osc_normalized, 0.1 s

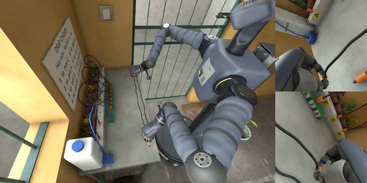R 547 -193 54, 12 -43 -89, 96 27 0, 1, tips 15 35 124, 16 59 126, 7 45 63, -10 43 56, -22 41 51. L 378 325 61, -15 39 -91, -93 -36 0, 1, tips 15 -36 124, 16 -59 126, 7 -45 63, -10 -43 55, -22 -42 51. Base. Camera 445 585 751, 5 -66 -75, -99 -14 6

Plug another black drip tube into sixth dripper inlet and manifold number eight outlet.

[0.027, -0.001, 0.034, 0.104, 0.016, -0.023, 1.00, 0.000, 0.000, 0.000, 0.000, 0.000, 0.000, 0.000, 0.000, 0.000, 0.000, 0.000, 0.000, 0.000, 0.000, 0.000, 0.028, -0.008, 0.038, -0.101, -0.038, 0.017, 1.00, 0.000, 0.000, 0.000, 0.000, 0.000, 0.000, 0.000, 0.000, 0.000, 0.000, 0.000, 0.000, 0.000, 0.000, 0.000, 0.000, 0.000, 0.000]
